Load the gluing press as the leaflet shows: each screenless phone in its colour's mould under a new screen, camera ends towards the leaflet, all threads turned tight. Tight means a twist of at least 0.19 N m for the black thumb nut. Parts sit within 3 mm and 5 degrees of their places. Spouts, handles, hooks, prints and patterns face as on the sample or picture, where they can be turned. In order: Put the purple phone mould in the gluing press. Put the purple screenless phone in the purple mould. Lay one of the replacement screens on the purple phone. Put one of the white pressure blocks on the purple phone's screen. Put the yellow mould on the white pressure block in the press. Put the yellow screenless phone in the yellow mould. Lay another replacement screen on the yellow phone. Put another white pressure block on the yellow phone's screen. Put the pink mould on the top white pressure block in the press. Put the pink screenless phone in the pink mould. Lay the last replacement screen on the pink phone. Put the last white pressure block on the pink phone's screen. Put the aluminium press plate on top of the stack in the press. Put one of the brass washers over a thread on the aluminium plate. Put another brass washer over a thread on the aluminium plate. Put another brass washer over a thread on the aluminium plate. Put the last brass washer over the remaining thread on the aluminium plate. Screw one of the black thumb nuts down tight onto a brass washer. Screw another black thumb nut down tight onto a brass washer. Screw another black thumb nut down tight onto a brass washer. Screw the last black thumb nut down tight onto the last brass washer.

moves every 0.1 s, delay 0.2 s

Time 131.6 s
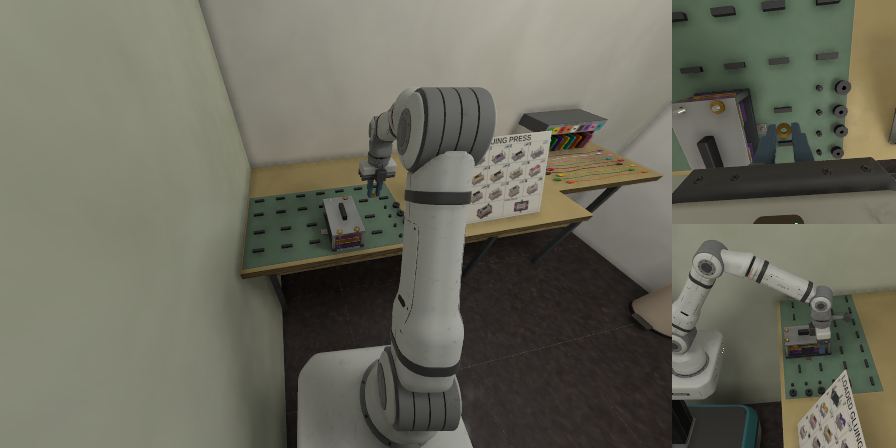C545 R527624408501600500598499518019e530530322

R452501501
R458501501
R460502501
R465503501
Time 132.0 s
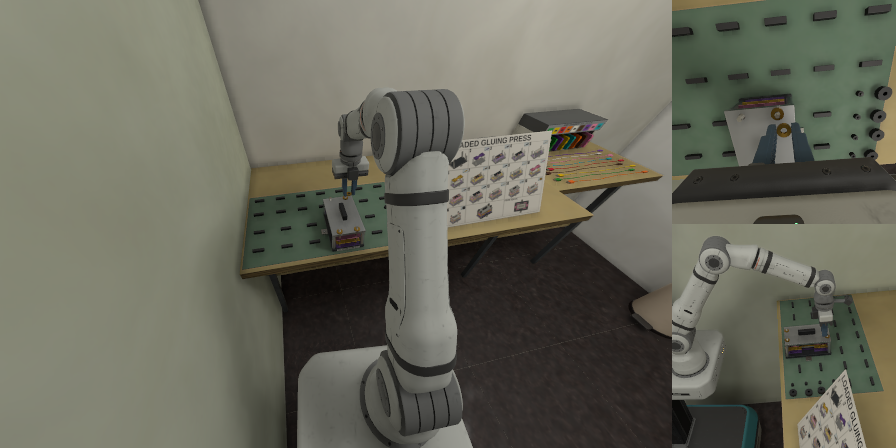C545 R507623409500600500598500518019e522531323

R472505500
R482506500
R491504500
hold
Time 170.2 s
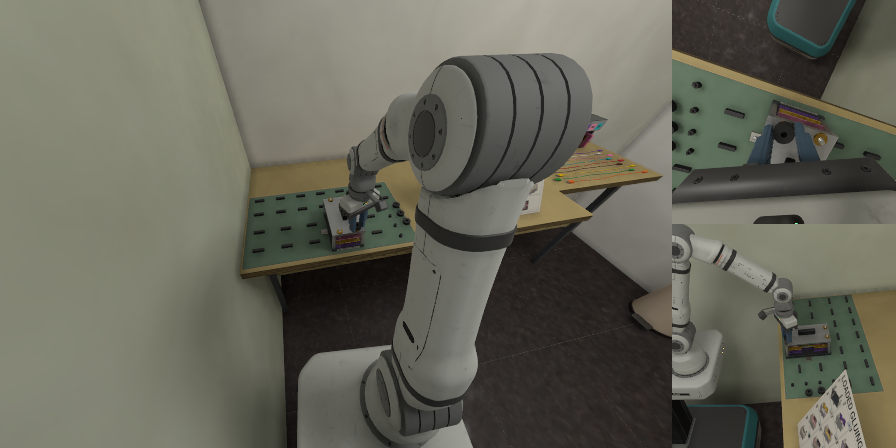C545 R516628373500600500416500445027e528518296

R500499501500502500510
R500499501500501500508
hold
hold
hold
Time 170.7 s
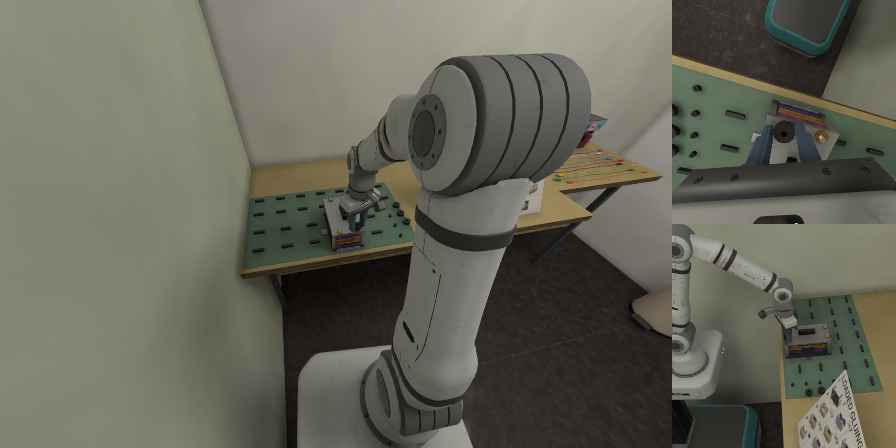C545 R516628373500600500416500446037e528518296

hold
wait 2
R500491500500500500503
R502483501
R507483507501498500500
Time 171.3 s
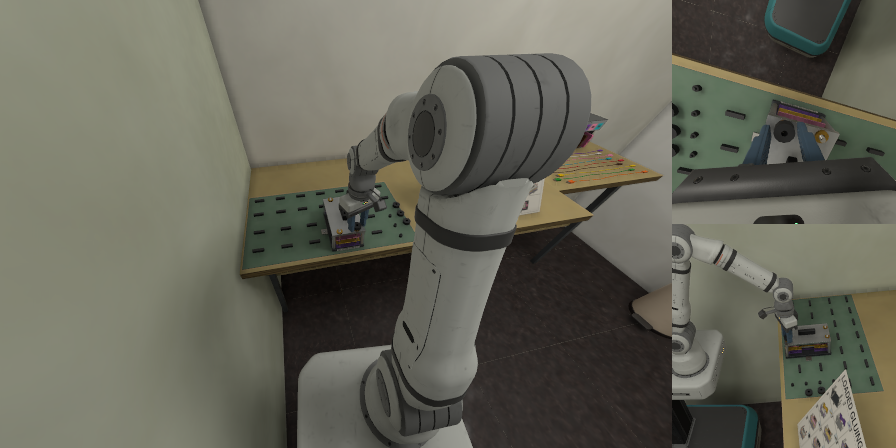C545 R516627373500600499416500446034e528518295

R514491514500492500500
R521497524500475500500
R526499529500458500500
R529499532500447500500
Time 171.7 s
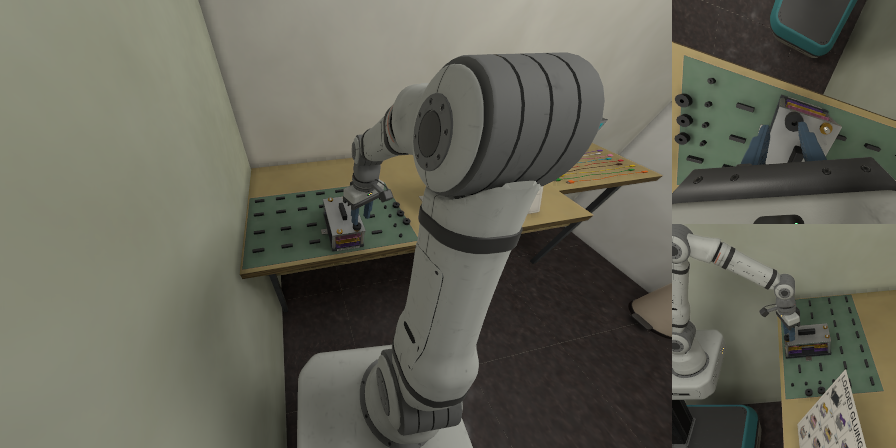C545 R521623378500600500424500435037e529518297

R530500533500444499500
R530500534501443500500
R530500534501443500500
R530500534501443500500
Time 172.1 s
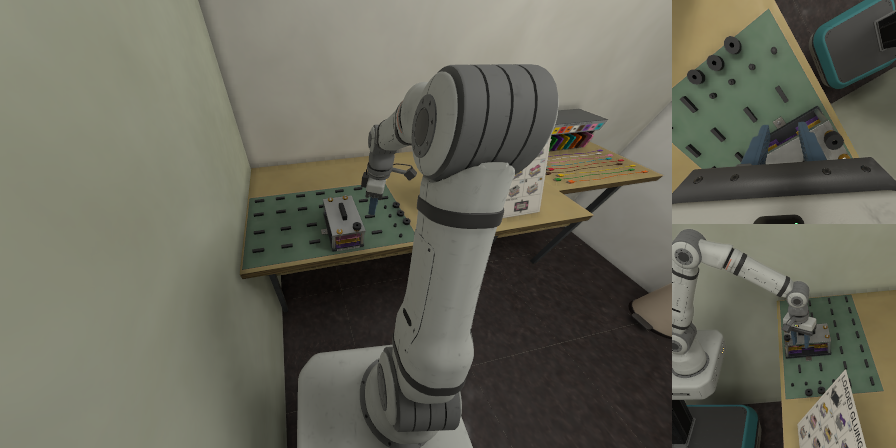C545 R533622391500600500490499401037e532522308

R530502534500442499500
R530504533500442500500
R530507533500443500500
R531513534501443500500
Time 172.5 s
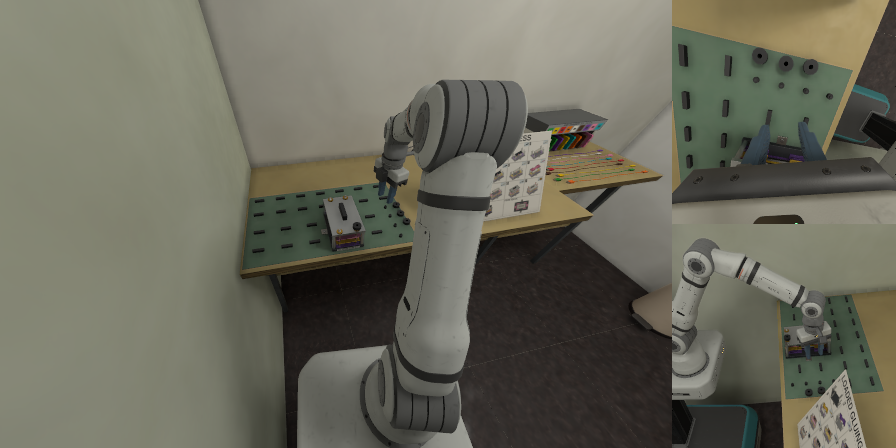C545 R545623405500600499564500424037e537529319

R530520533501445499500
R526531529501458500500
R521538523501475500500
R513536514501489500500
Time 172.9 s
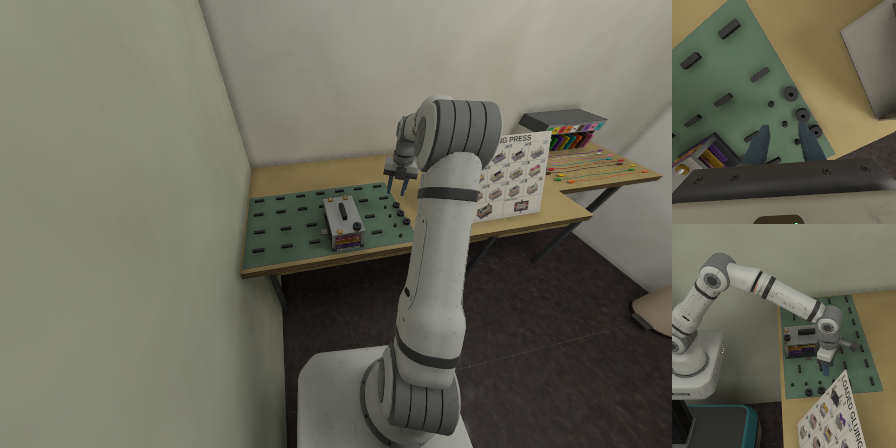C545 R557631418500600499599500485037e542538332

R506527506500496499500
R501514501
hold
hold
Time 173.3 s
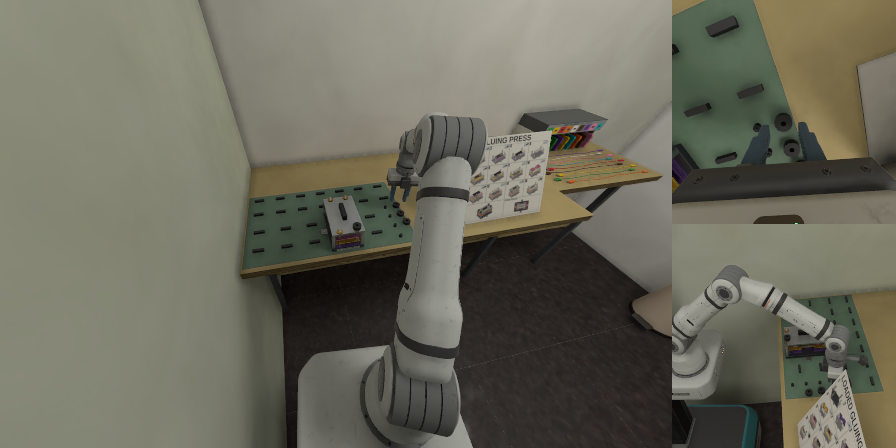C545 R561643421500600499600500495037e545545339

hold
hold
R500505500
R500510500
R500514500
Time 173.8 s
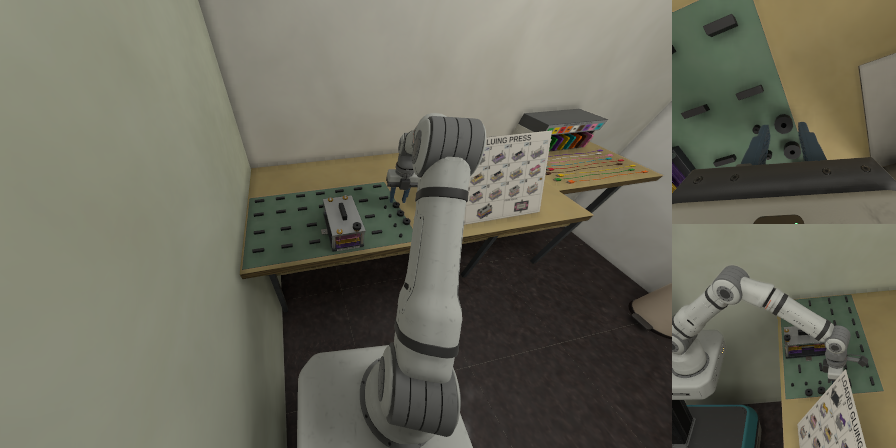C545 R561643421500600500600500495037e545545339

R500512500
R500509500
R500507500
hold
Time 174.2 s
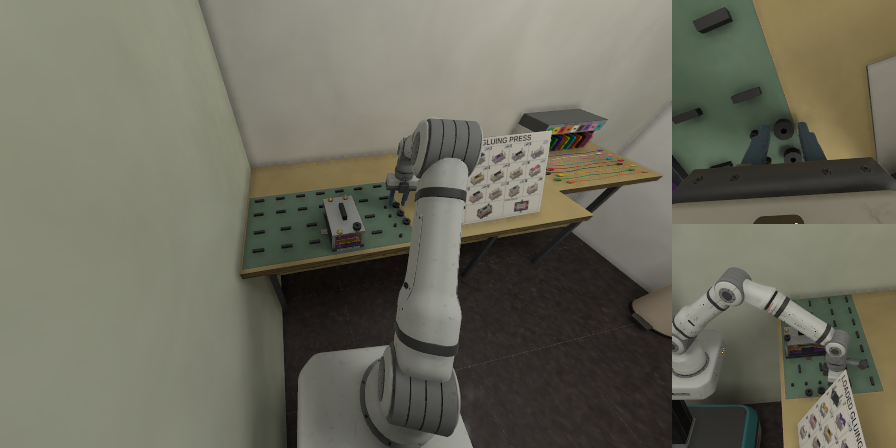C545 R561648421500600499600500495037e545546340

hold
hold
R500500499500500500477
hold
hold
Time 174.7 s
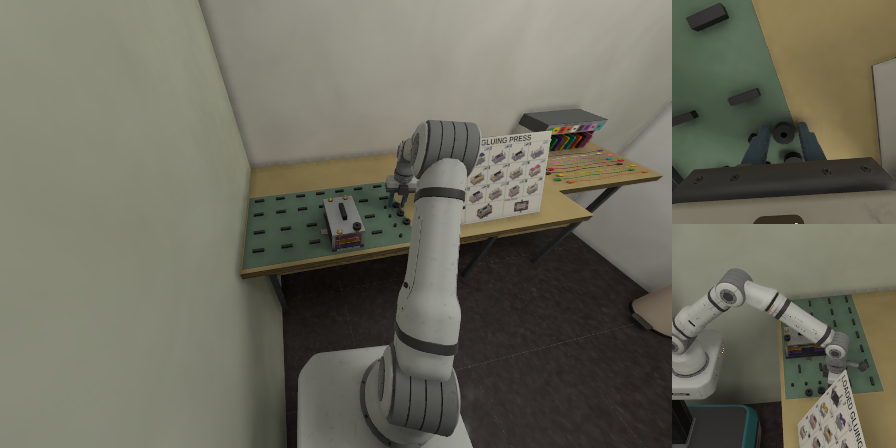C545 R561649422500600499600500495037e545547341

hold
hold
hold
R500498500
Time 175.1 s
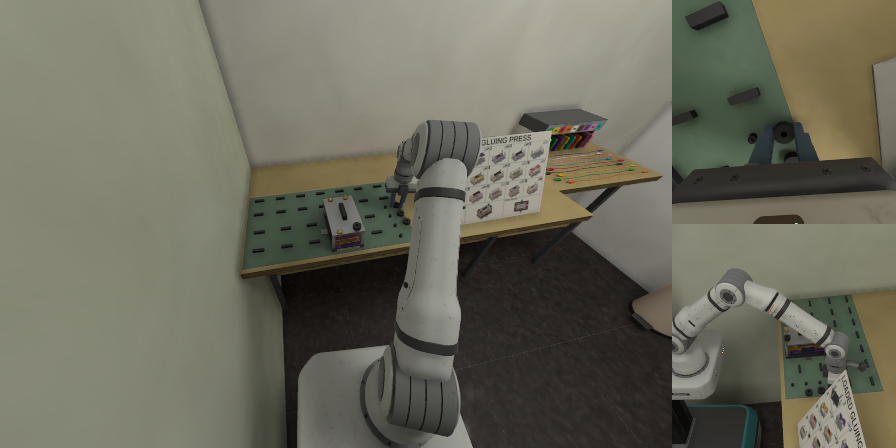C545 R561649421500600499600500495025e545547341

R499491500
R498481500
R494468498
R488459497500497500500
R479458495500482500500
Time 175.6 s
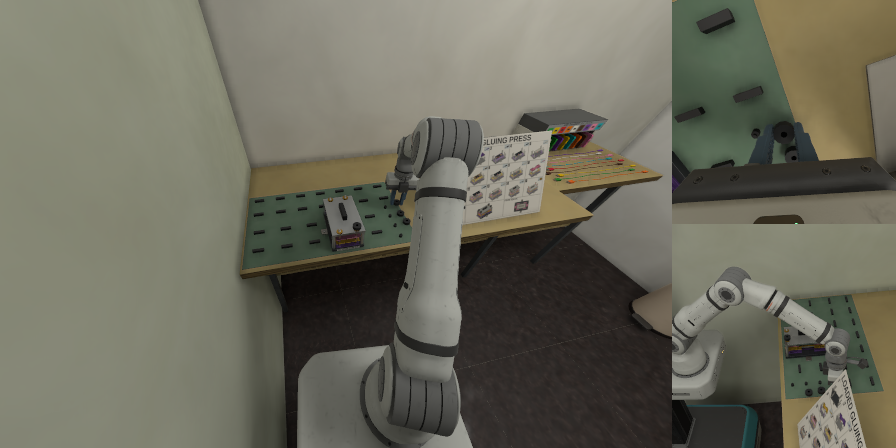C545 R560643421500600500600500495025e544544338

R472463495500466500500
R468472494500454500500
R468480494500449501500
R468487493500447501500
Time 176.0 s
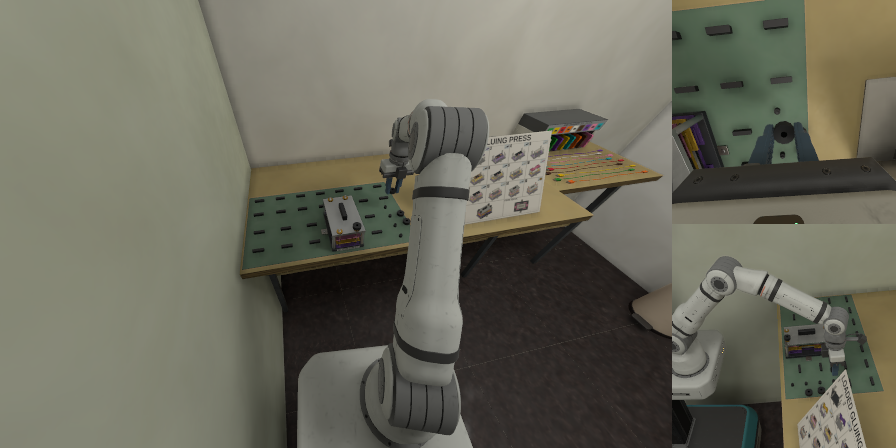C545 R550628420501600500594499534025e539538332

R468490493500447500500
R467493493500447500500
R467495493500447500500
R468498494500447500500
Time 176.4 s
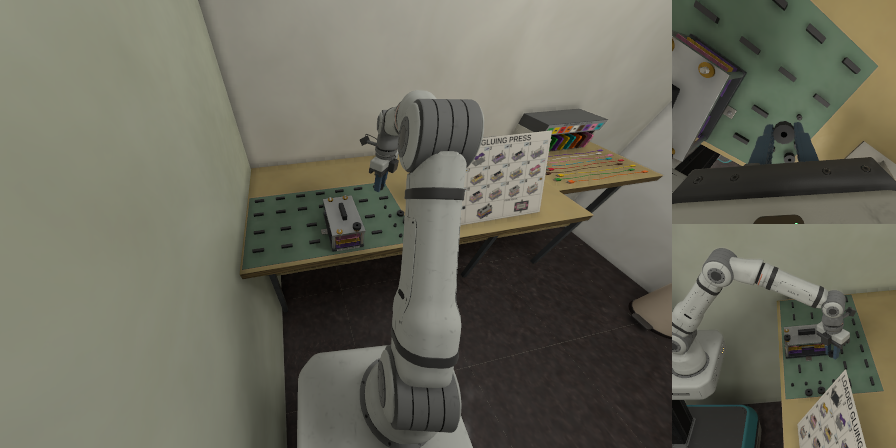C545 R537623417500600500546500589025e533535329

R468499493500447500500
R468500493500447501500
R468499493500446501500
R468499494500446500500
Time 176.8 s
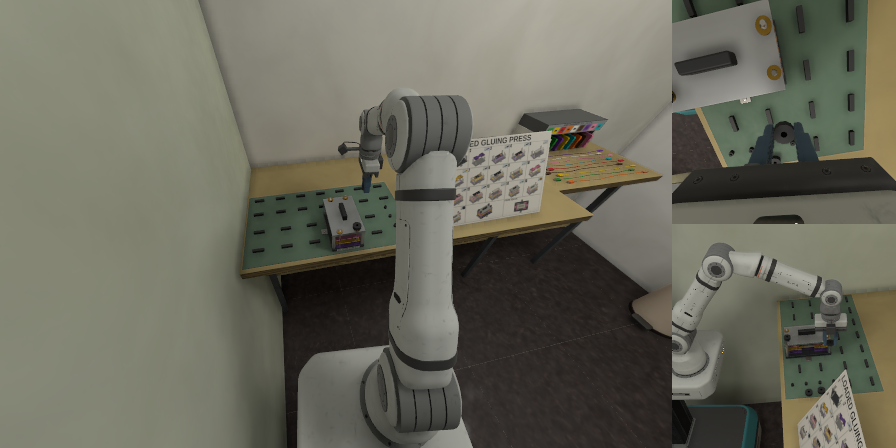C545 R523623414500600500474500597025e528533326

R468500494501447500500
R467501493500447500500
R468501493500447501500
R468501494500447500500
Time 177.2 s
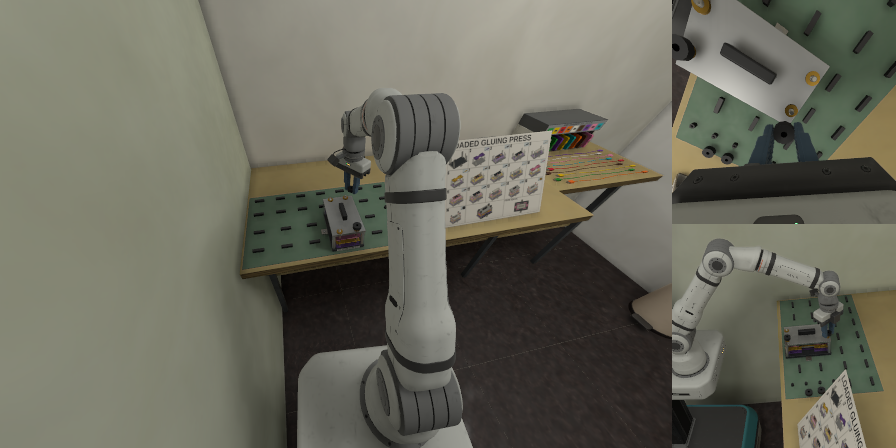C545 R510623412500600500415500553025e523532325

R469502494500451500500
R473504494500468500500
R479506495500487501500
R489504497
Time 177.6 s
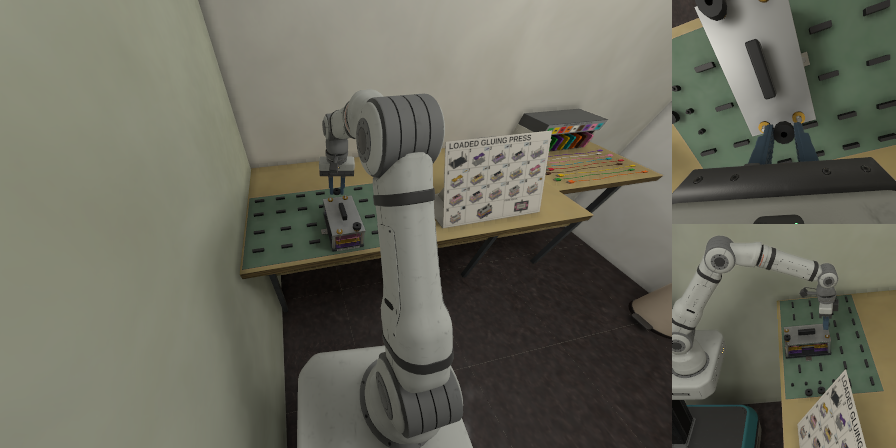C545 R498624410501600500400501492025e518533324

R495501499
hold
hold
R501503501
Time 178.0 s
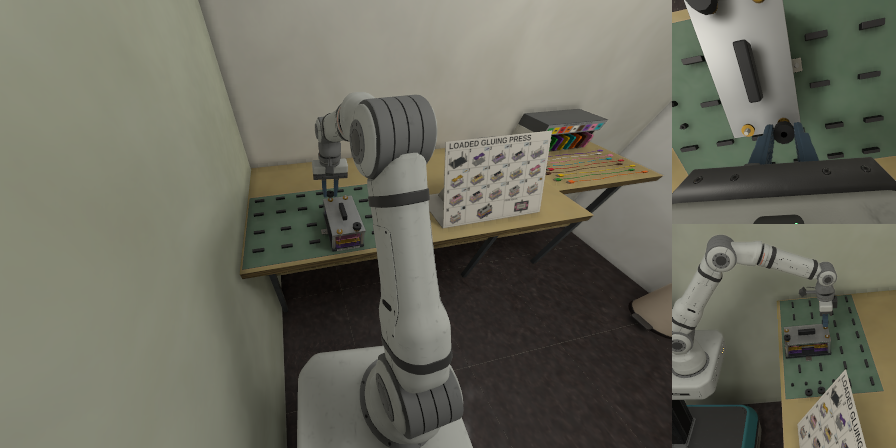C545 R495625409500600500400500490025e517533324

R501505502
R501507501
R500506500
R500504499
hold
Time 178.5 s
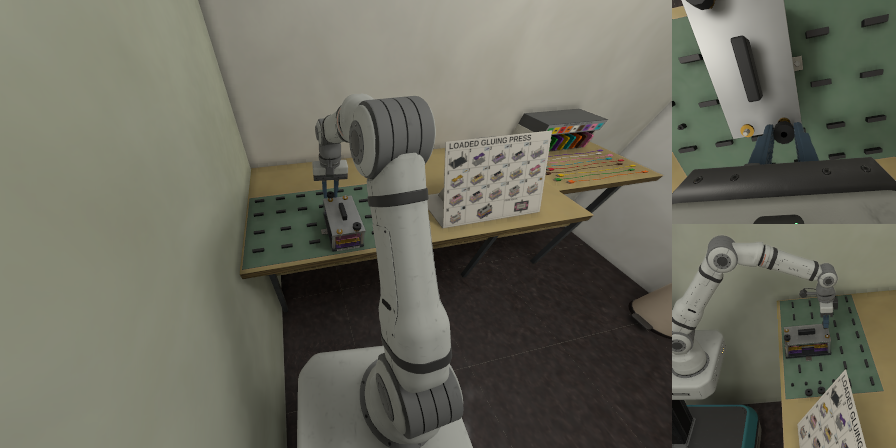C545 R495627409500600500400500490025e517534325

hold
hold
R501500501500523499500
R501500501500546499500
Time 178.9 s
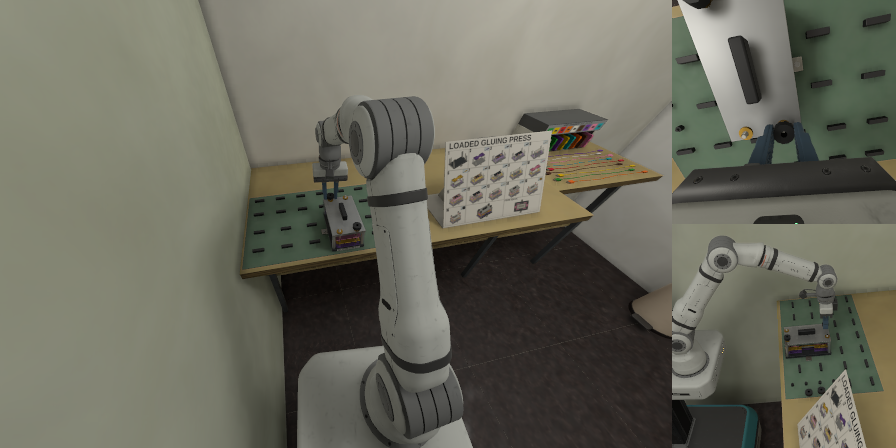C545 R495628409500600500400500490025e516534326

R501500501500559500500
R501500501500560500500
R501500501500560499500
R500500501500560499500
